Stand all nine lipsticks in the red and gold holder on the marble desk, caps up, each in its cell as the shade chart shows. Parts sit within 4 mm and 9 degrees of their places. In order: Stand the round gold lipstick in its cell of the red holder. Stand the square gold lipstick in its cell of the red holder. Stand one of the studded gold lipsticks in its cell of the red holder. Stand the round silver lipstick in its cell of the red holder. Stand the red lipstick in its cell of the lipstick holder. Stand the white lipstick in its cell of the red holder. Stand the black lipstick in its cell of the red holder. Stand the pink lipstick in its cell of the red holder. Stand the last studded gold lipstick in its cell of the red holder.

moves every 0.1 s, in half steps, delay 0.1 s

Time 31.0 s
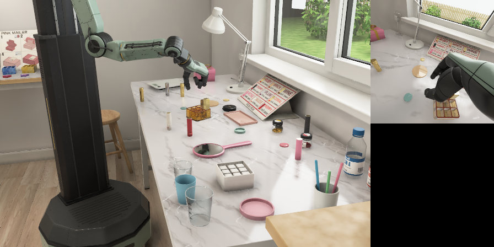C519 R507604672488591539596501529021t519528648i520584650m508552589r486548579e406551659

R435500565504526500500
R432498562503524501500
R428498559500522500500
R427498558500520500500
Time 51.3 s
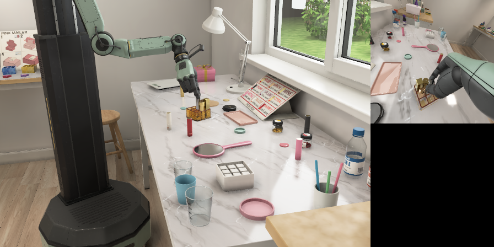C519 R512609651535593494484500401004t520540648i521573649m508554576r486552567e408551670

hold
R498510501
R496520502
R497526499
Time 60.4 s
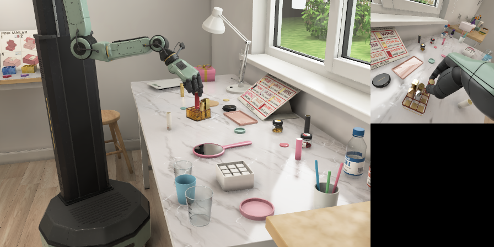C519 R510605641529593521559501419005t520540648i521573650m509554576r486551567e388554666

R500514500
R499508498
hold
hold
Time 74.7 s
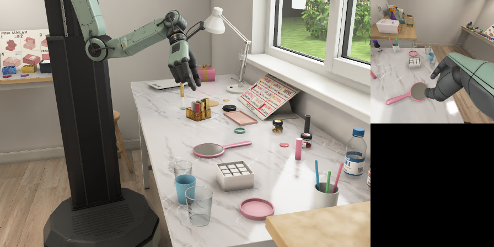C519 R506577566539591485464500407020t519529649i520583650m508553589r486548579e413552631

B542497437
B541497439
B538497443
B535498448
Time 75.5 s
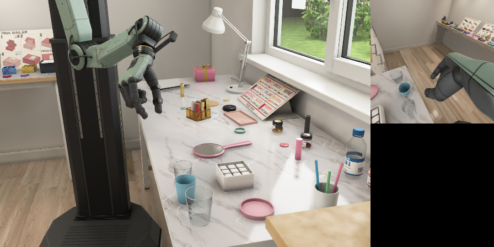C519 R474577500532591473435501424020t519529649i520583650m508553589r486548579e408552590

B510499485
R503498505 B505499493
B502499500
B502499507
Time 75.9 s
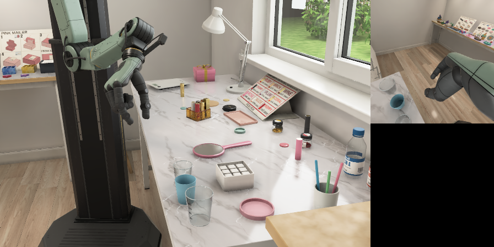C519 R466577488531591471431501428020t519529649i520583650m508553589r486548579e406552584

B505499513
B508499519
R500502496 B510499526
R501502497 B511500532
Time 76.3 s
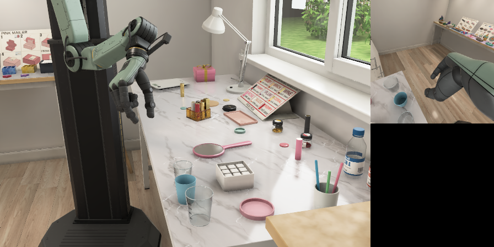C519 R471577489531591472433500426020t519529649i520583650m508553589r486548579e407552583

R503500501 B513500537
B516500541
B518500547
B519500553
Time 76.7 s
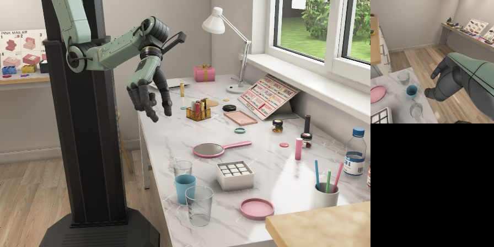C519 R484577493534591476441500419020t519529649i520583650m508553589r486548579e411552579

B521501557
R501500502 B523501561
B524501564
B524501567
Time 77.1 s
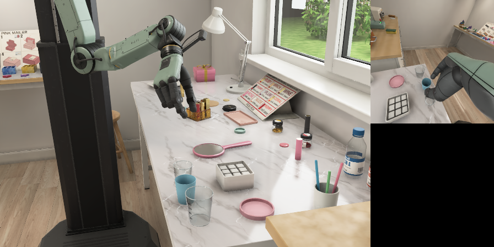C519 R503577500538591481455500411020t519529649i520583650m508553589r486548579e417552573

R500500500 B525501570
B527502572
B527502574
B527502573
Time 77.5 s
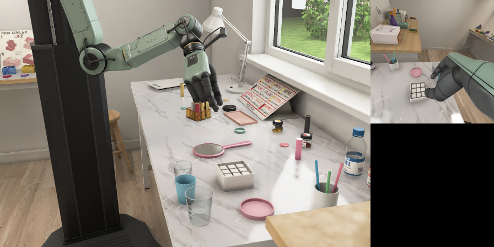C519 R522577511540591488471500404020t519529649i520583650m508553589r486548579e426552569

B527502572
B527502572
B527502571
B526502570
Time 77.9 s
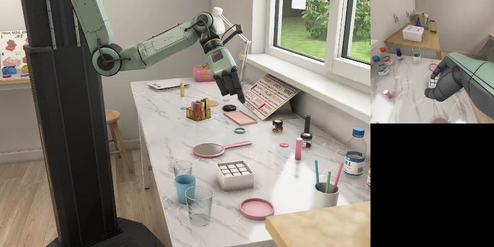C519 R545577533542591498494500400020t519529649i520583650m508553589r486548579e436552565

B525502567
B524502563
B523502560
B522502556
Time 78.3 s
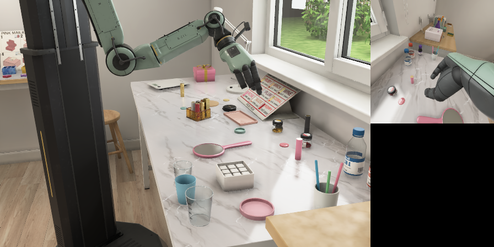C519 R559577555541591507515500401020t519529649i520583650m508553589r486548579e446552565

B521502552
B519502547
B517502542
B515501536
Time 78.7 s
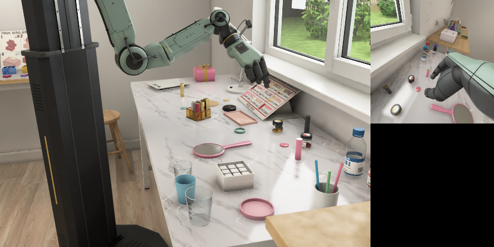C519 R568577574540591513531500405020t519529649i520583650m508553589r486548579e455552566

R499498498 B513501531
B511501527
B509501522
B506501515
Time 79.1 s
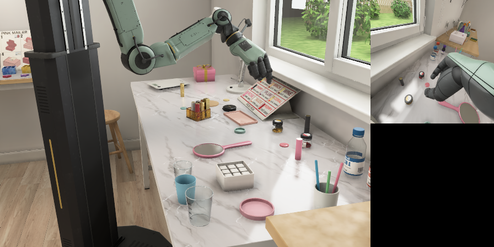C519 R572577587538591517541500409020t519529649i520583650m508553589r486548579e460552567

R499500498 B504501510
hold
hold
hold
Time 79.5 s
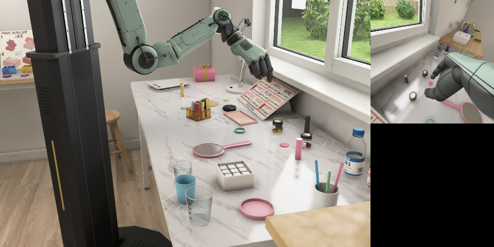C519 R573577591537591519544500410020t519529649i520583650m508553589r486548579e462552567

hold
hold
R500502500 B500500500
R500512500e500512500
R500526500e500528500
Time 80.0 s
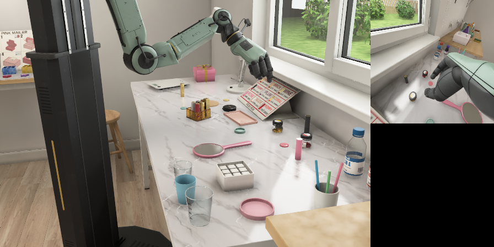C519 R572577591537591519544500410020t519529649i520583650m508553589r486548579e462552567

R500540500e500538500
R500550500e497540499
R500550500e497540499
R500542500e500540500
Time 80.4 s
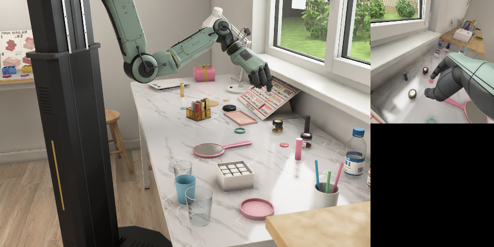C519 R572587591537591519544500410020t519529649i520583650m508553589r486548579e461559567

R499538498e500540500
R500536500e500540500
R500538500e500540500
R500540500e500540500
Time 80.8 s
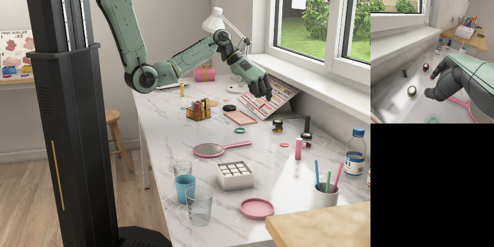C519 R573596591538591519544500410020t519529649i520583650m508553589r486548579e461568567

R500536500e500540500
R500524500e503538503
R500510500e503522501
hold
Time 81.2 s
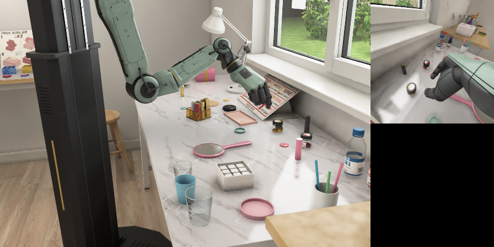C519 R572603591537591519544500410020t519529649i520583650m508553589r486548579e462577567

hold
hold
hold
R513502499
R530504497500498500500
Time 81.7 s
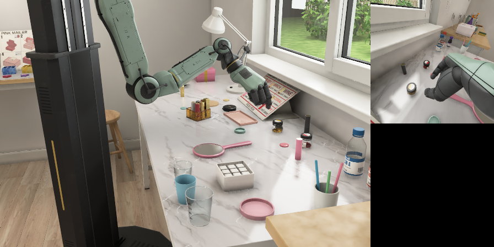C519 R573603591538591519544500410020t519529649i520583650m508553589r486548579e462578567

R553506495500496500500
R569506492500494500500
R584506492498492501500
R591506491497490503500
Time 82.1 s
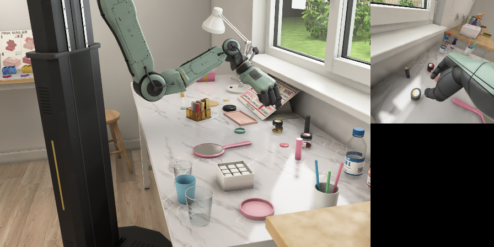C519 R583604590537591520546501411020t519529649i520583650m508553589r486548579e469575569

R585508489497488503500
R576512489497488503500
R561514489497490503500
R547512492497492503500
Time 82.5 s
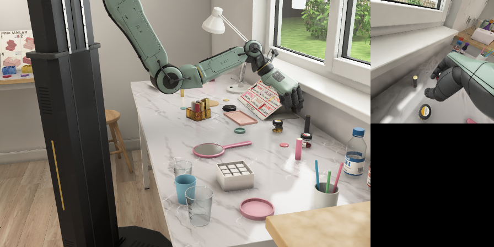C519 R602606588531593521554501416020t519529649i520583650m508553589r486548579e484570571

R531510495498494501500
R518508496500496500500
R507504497500498500500
R500500500
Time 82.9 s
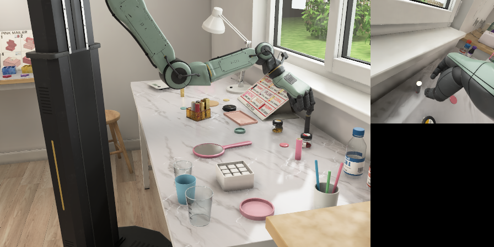C519 R610609586528594521558501418020t519529649i520583650m508553589r486548579e491566571

hold
hold
hold
R509510509499500498500
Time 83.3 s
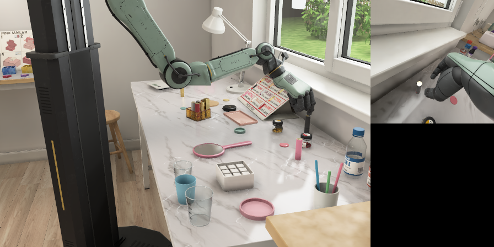C519 R610609586528594521558501419020t519529649i520583650m508553589r486548579e491566571

R519522518t500503500i500498500
R523530520t501507500i501494500
R524532520
R520528515t500506500i501494500
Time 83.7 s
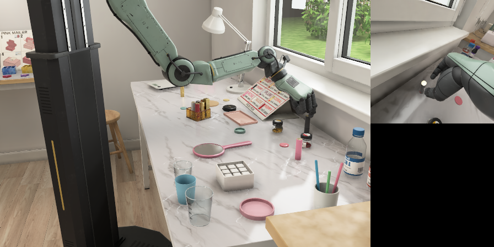C519 R613613590529593521558500419017t519531649i520582650m508553589r486548579e494564573

R514518511t499505500i500494500
Rt499505500i500495500
R503500501t500505500i501494500
R500500500t501504499i501496499
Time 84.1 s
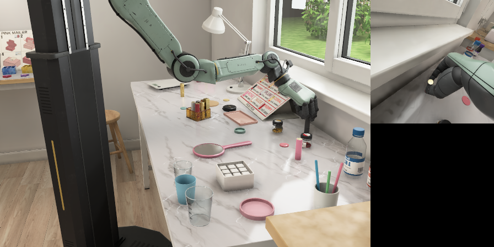C519 R616618592529593521558500419007t519538649i521575651m508553589r486548579e497561575

Rt502510496i502489496m500500498r500500498
Rt502517494i503482494m500500496r500500496
Rt502519493i503481493
Rt502519494m500500496r500500496
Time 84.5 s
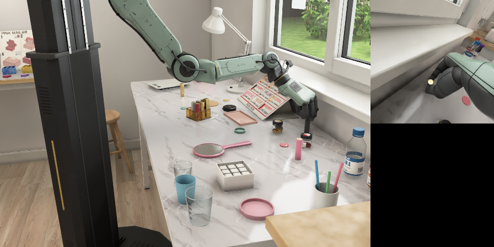C519 R616618592529593521558500419005t519539648i522573650m508553587r486548577e497561575

Rm500500496r500500497
R500496500m500500496r500501497
R500484500m500500496r500501497
R498468501500498500500
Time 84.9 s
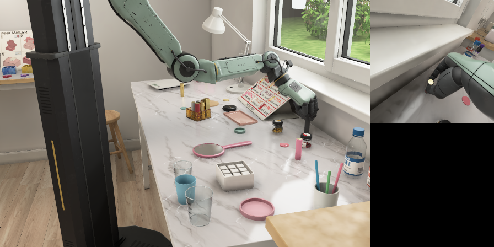C519 R616617592529593521558500419004t518540648i522572650m508553582r486549573e497561575

R486452502501496497500t504518494m500500496r500501497
R470442503501492497500
R452444505502486499500
R439448506504482498500t504518494m500501498r500501498
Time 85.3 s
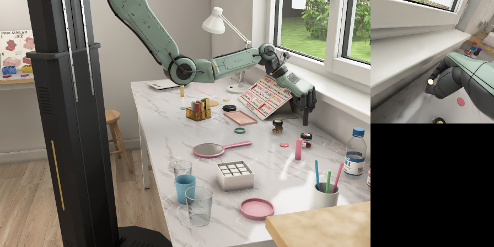C519 R613608593530593522561499421004t519540648i522572650m508553578r486550570e493564574

R429454508503480497500
R424456511503476497500
R420456513504474498500
R418458514504474498500
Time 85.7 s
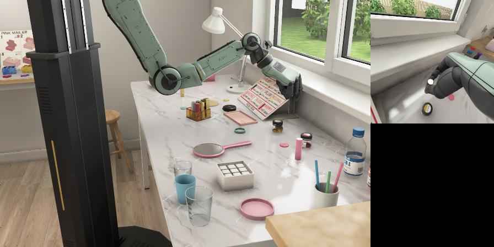C519 R598596595528592528572499431004t519540648i522572650m508554576r486551568e480572569

R416462519504472498500
R416464523504470500500
R420466526504468500500
R422472532504466500500
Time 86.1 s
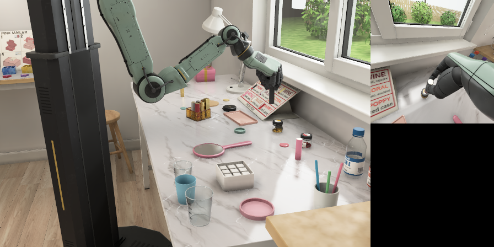C519 R582588599524590535583499445004t519540648i522572650m508554576r486551568e466577565

R427480538504466500500
R432484544504464500500
R437490549503462501500
R441496554501464502500t505518494r500501500
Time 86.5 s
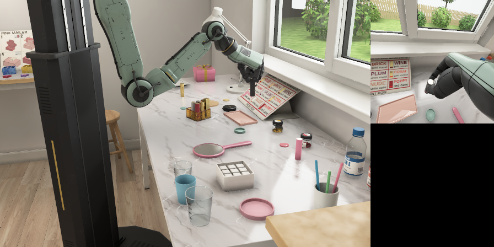C519 R563582608514589543596499471004t519540648i522572650m508554576r486551568e457579562

R445502558499464503500
R449506561498464501500
R452510562498464501500
R452512564498464501500
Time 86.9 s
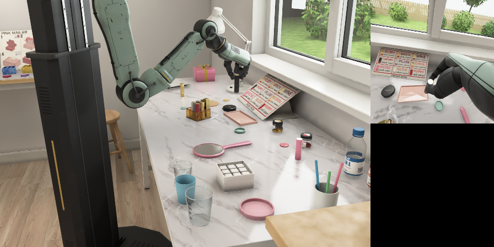C519 R551582619503590544600499494005t520540648i522572650m508554576r486552568e453579561

R453516566496464500500
R456518567496464500500
R456520567496464500500
R456520567496464500500
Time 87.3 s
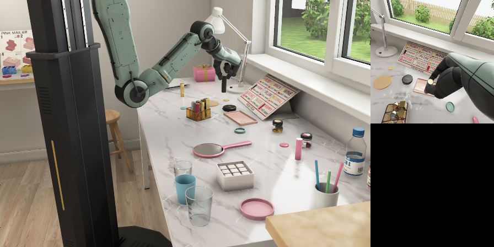C519 R539585635490591540597499525005t521540648i522572650m508554576r486552568e453579563

R459522565497466499500
R461520560497468499500
R468518550497474499500
R474516539497480499500
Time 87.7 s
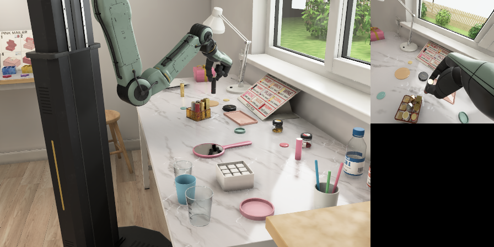C519 R529590649482593533587500549005t521540648i522572650m508554576r486552568e455579566

R483510525499486498500
R490504518500492500500
R495502509500496500500
hold
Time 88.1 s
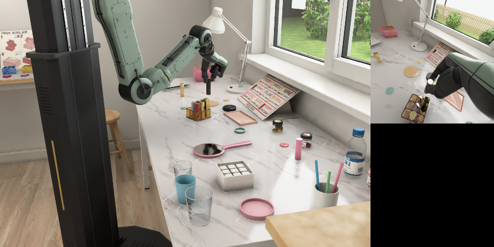C519 R525592655479594529581500559005t521540648i522572650m508554576r486552568e456578568

hold
hold
hold
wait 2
R484500499
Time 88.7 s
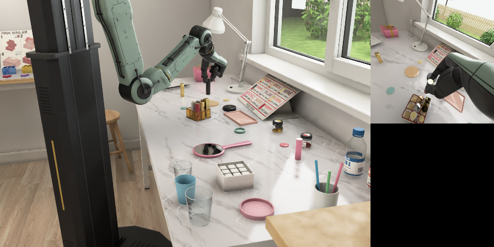C519 R525593655479594529581500559005t521540648i522572650m508554576r486552568e456578568

R467500500501500502500
R452498500
R443498500
R449502499
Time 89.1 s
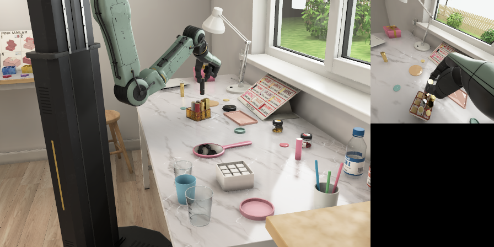C519 R517592655479593529581500559005t521540648i522572650m508554576r486552568e452579566

R462506500
R478520501
R491536500
R497546499
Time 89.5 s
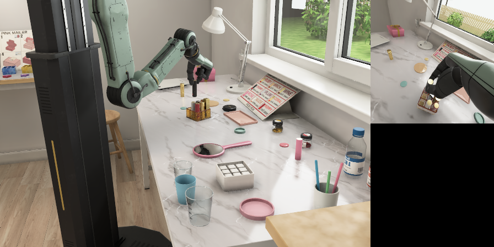C519 R510594656479593529581500559005t521540648i522572650m508554576r486552568e447580561

R500550500t502518495
R500542500
R500528500
R499520498
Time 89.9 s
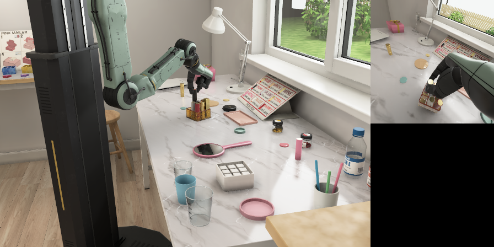C519 R509605656478593529581500559005t520539649i522572650m508554576r486552568e444580558

R499516498
R500508500
hold
hold
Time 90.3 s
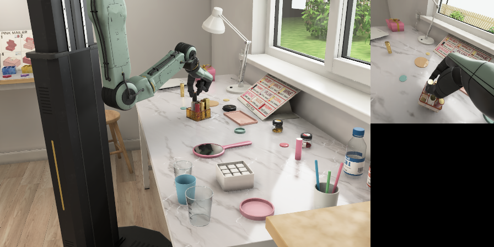C519 R509608655478593529581500559005t520539649i522572650m508554576r486552568e443580558

R500500500
R500502500
R500510500
R500518500
R500526500
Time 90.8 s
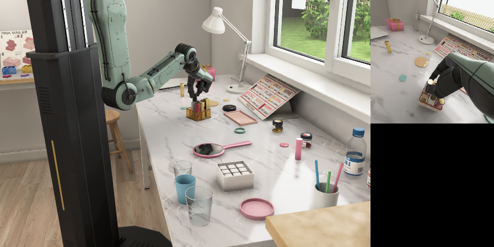C519 R509610656479593529581500559005t520539649i522572650m508554576r486552568e443580557

R500530500
R499524498
R499518498t503514496i502487496
R500512500t501505499i501495499
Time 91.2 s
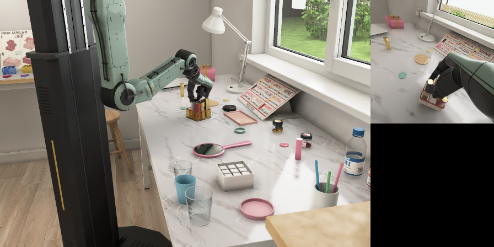C519 R509615656478593529581500559005t520539649i522572650m508554576r486552568e442580556

R500506500t500499500i500501500
R500502500
Rt500499500
Ri500500499
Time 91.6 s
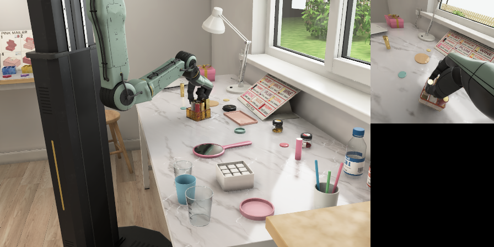C519 R509617656479593529581500559008t520537649i522574650m508554576r486552568e442580556

Rt500497500i499503500
Rt500496500i499504500
hold
R500498500t500499500i500501500
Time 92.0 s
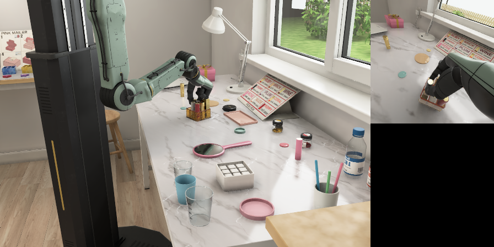C519 R509617656479593529581500559012t520534649i521577650m508554576r486552568e442580556

R502484499
R503468497t500499500m500500501r500499501
R506454489501504502500t500496500i499504500m500499506r500498505
R513448476503508501500t500495500i499505500m500500507r500497508
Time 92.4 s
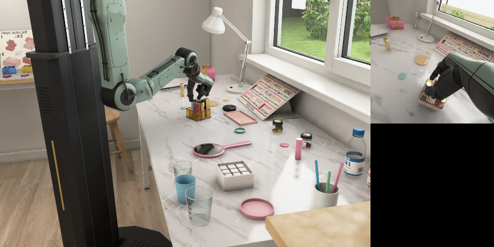C519 R510612655479593529581500559014t520533649i521578650m508554576r486551568e442580556

R529454453503514501500i499505500m500499505r500497508
R542466430503520503500m500497505r500499506
R550478417504522505500m500498505r500500504
R552486412506524504500r500500503
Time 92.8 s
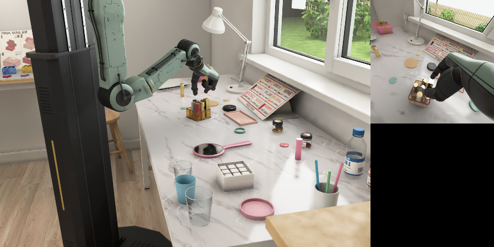C519 R517602643481592535588500548019t519529649i520583650m509551584r486548577e440580555

R553490410505526502500m499500503
R553494410503526501500m499501502
R554498411501524502500
R553500410501524502500m500501502
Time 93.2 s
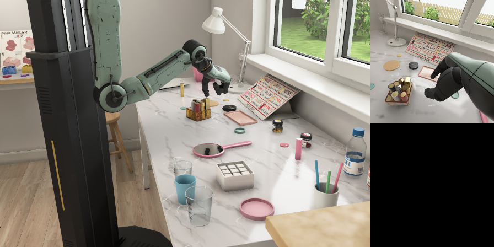C519 R529600623487590542595500531020t519529649i520584650m508551588r486548580e436580553

R555500409500524500500
R555502409499524498500m500501501
R555504409497526499500
R553506410497524499500
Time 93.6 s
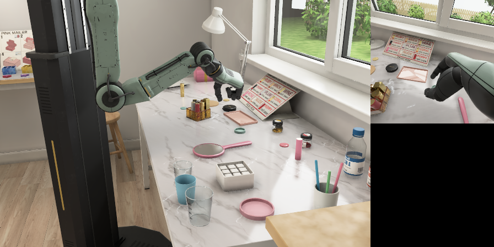C519 R541600603494589545599500513020t519529649i520584650m508552589r486548580e435580555

R555508409497524499500
R556508410496524500500
R555508409496524500500
R555508409496524500500
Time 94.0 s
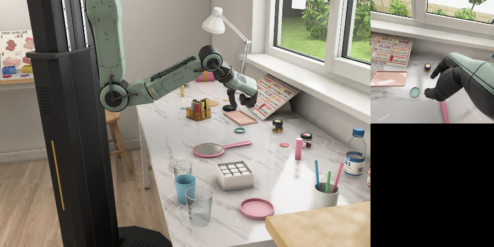C519 R553601583502590544600500495020t519529649i520584650m508552589r486548580e440580556

R555510409494524501500
R556510410494524501500
R556512410494524501500
R555512409494522501500
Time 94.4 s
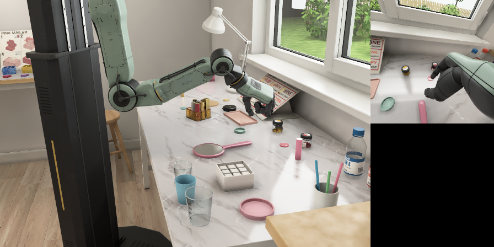C519 R564603565508591541598501480020t519529649i520584650m508552589r486548580e448580555

R555512409494522501500
R553514410496524500500
R553514414496522500500
R549512420494520501500
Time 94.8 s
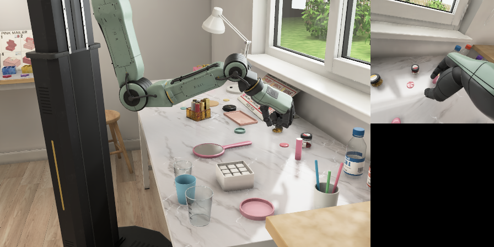C519 R577607542514592537592501461020t519529649i520584650m508552589r486548580e459579551

R540510433494518501500
R531510448496514500500
R523506463497510499500
R515504475497506499500
